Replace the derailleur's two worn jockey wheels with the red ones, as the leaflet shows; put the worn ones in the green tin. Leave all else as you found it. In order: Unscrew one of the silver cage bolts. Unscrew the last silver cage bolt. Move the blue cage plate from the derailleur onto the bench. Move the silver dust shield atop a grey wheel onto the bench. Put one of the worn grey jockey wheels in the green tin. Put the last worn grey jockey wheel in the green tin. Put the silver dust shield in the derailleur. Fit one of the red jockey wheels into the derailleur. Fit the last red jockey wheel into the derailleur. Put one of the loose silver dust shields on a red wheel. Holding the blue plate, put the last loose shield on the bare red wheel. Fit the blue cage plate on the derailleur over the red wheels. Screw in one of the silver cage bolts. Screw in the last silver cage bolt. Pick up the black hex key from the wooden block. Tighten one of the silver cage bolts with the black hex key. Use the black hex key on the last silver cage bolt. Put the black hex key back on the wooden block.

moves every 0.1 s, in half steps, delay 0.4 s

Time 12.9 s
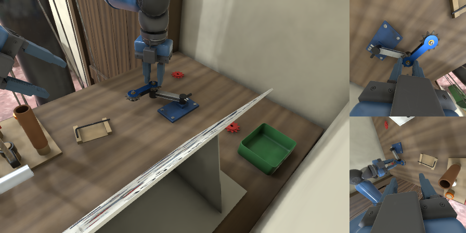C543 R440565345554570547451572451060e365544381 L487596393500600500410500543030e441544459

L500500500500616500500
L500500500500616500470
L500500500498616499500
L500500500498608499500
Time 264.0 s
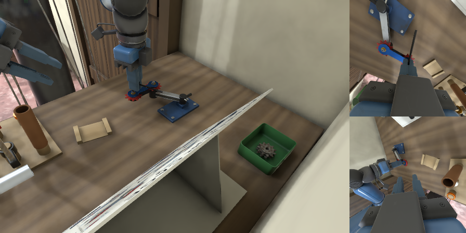C543 R441562346556569546452572449026e364545382 L475592379499600500458500409004e446545452

L493502502
L493502499
L495502496
L497502495
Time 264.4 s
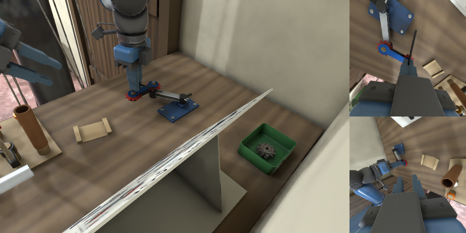C543 R441562346556569546452572450026e365545382 L475592379500600499459500409004e445545453

L499502494
L500502497
L500502500
L499502502
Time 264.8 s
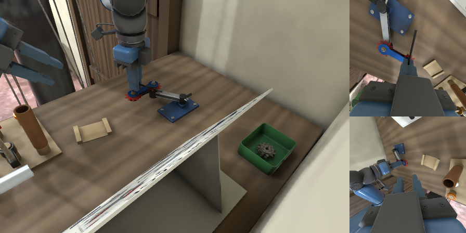C543 R441562346556569546452572449026e365545382 L475592379501600501458501409004e446545452

hold
hold
hold
L498504499500516500500
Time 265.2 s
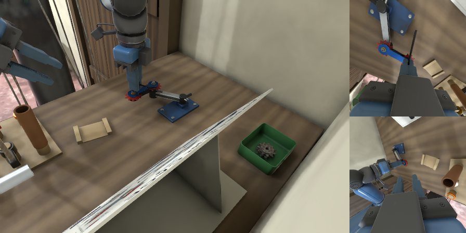C543 R441562346556569546452572449026e364545382 L475592379500600500458500409004e445545452

L498504499500530500500
L498504499500536500500
L497504498500536500500
L497504498500536500500
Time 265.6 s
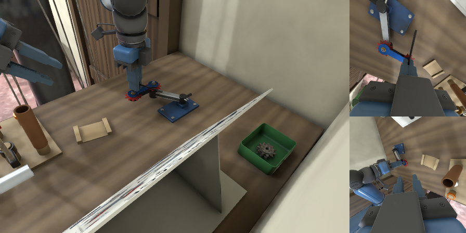C543 R441562346556569546452572449026e364545382 L475592379500600500454500411004e445545452

L497504498499538502500
L498504499499538502500
L497504498500538500500
L497504498501538498500
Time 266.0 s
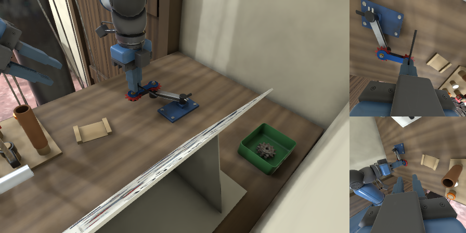C543 R441562346556569546452572449026e364545382 L474593378501600500432500427004e446545452

L496504499500540500500
L496504499500540500500
L496504499502540501500
L496504499500540500500
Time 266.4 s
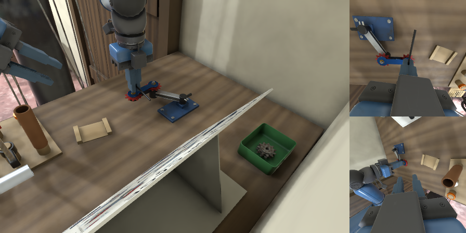C543 R441562346556569546452572449026e365545382 L474593378500600500415500447004e446545452

L496504499501538498500
L497504500501530498500
L497504500500520500500
L497504500500516500500
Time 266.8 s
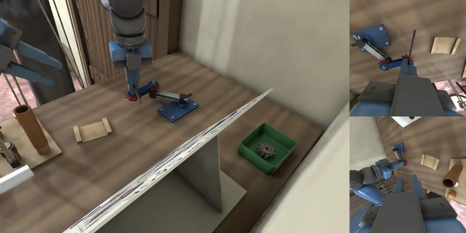C543 R441562346556569546452572449026e364545382 L473593378500600499404500473004e446545452

L497504500500516500500
L497502500500518500500
L497502500500518500500
L497502500501516498500
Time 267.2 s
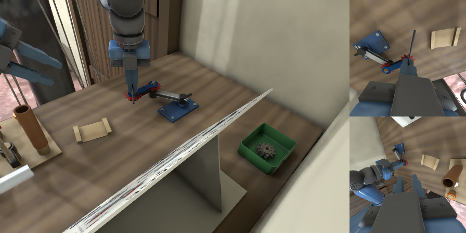C543 R441562346556569546452572449026e364545382 L473593377500600500401500487004e446545452

L497502500501516498500
L497502500500516500500
L497502500500518500500
L497502500501518498500
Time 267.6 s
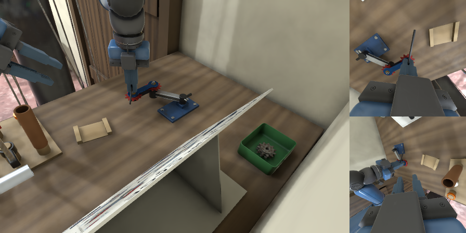C543 R441562346556569546452572449026e364545382 L473593377500600500400500497004e446545452

L497502500501516498500
L497502500500516500500
L497502500500518500500
L497502500500518500500
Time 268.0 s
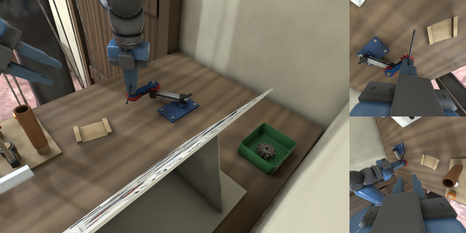C543 R441562346556569546452572449026e364545382 L473593377500600500400500506004e446545452

L497502500501518498500
L497502500501516498500
L500500500500496500500
hold
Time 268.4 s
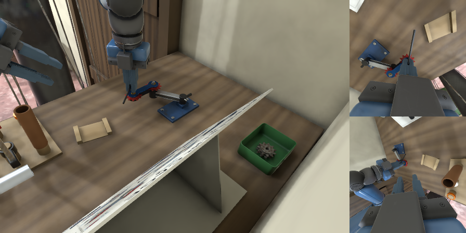C543 R441562346556569546452572449026e364545382 L472593377499600500401500515004e446545452

hold
hold
hold
L500500500500488500500
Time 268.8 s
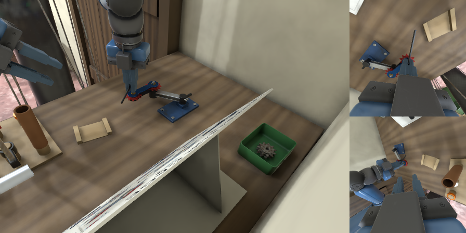C543 R441562346556569546452572449026e364545382 L472593377500600500401500516004e446545452

L501498498500480500500
L500490500500486500500
L500480500
L498462499
L492454497498496503500
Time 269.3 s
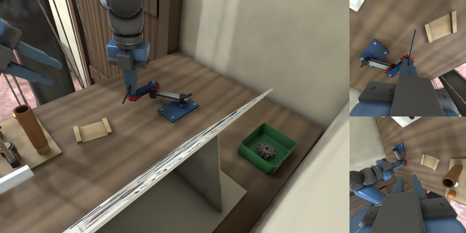C543 R441562346556569546452572449026e364545382 L473593377500600500400500508004e446545452

L476464481487474520500
R502502501500500500497 L462480467475454539500
R519510505500500503500 L453490460470444550500
R537518511502500504500 L447492458471440556500
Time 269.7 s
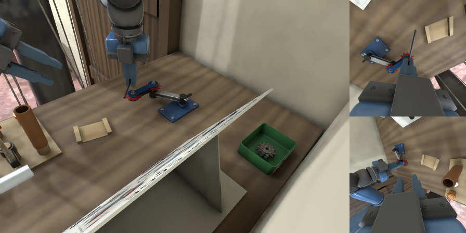C543 R441562346556569546452572449026e365545382 L472585377499600499400499505004e446545451

R553526517503500505500 L447494458477442561500
R560532517503500505500 L450494460482448562500
R551526512503500505500 L462494467488462551500
R534516509502500504500 L475494477491476537500
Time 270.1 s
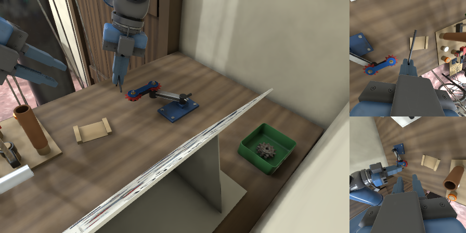C543 R445564347554570546451571450023e365545381 L462582369470592473412463469004e444545455

R516508505 L487498490495486519500
L496500499
hold
hold
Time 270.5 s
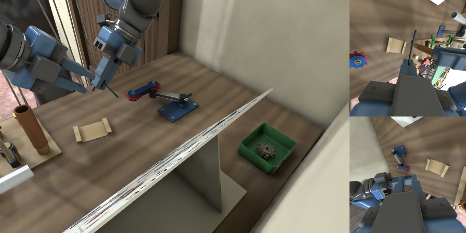C543 R456570350551571548448570452023e370544376 L453581362449572453445431453004e442544458

R508512506
R516524515
R521530522
R521530522
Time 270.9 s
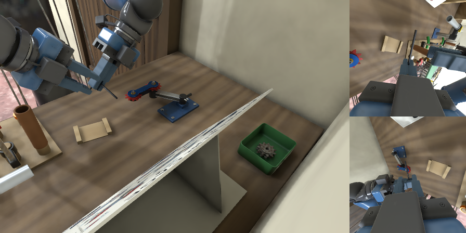C543 R456570350551571548448570451023e370544376 L452581362449571452448429452004e442544458

R518526519
R513520516
R507510508
R502502501
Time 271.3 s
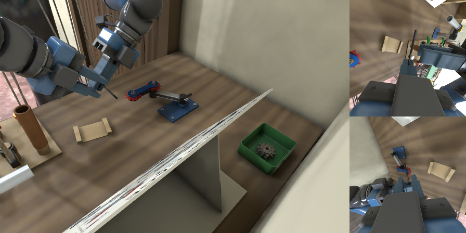C543 R461576354551571548448570451023e370544377 L453581361449571452448429452004e442544458

hold
R500498500500500500477
hold
R500500500
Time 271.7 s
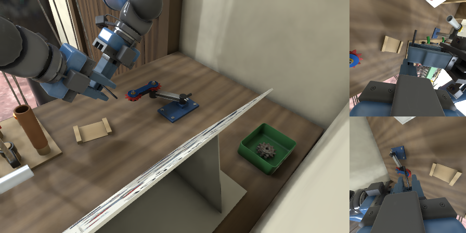C543 R463579356551571548448570452023e370544377 L453581361449571452448429452004e442544458

hold
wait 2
L500498500
hold
hold
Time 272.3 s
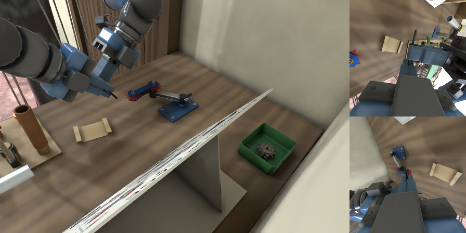C543 R463579357551571548448570451003e370544377 L452581361449571452448429452004e442544458

L500498500499500502523
hold
L502498501500500500500
hold
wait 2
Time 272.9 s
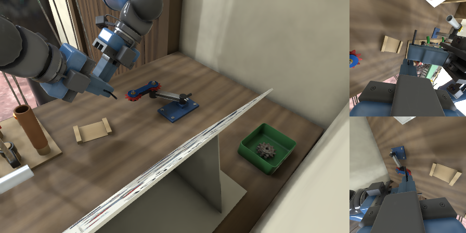C543 R463579356551571548448570452003e370544377 L452581361448570452448429452004e442544458

hold
hold
L507490508
L519470520
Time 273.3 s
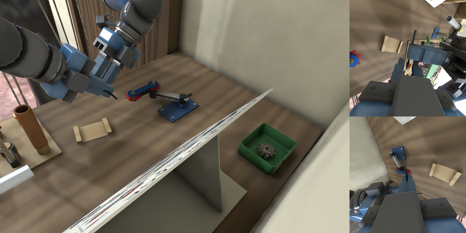C543 R463579356551571548448570451003e370544377 L453581361448571452448429452027e442544458

R497504500493494499500 L539468541504500495534
R492514504480484499500 L558484566510500487500
R485526506464470500500 L571502584515500481500
R478538508450454502500 L578514595519500476500
R474544507445442505500 L583520601521500473500
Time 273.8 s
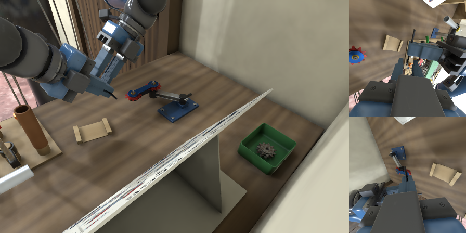C543 R463580356551572548449569449003e370544377 L457576366449572452447430451027e441544459

R472544506445436508500 L583522604524500473500
R472542506449434510500 L583524604525500474500
R472542506452432516500 L583522604525500474500
R472542506457432519500 L583522604525500474500
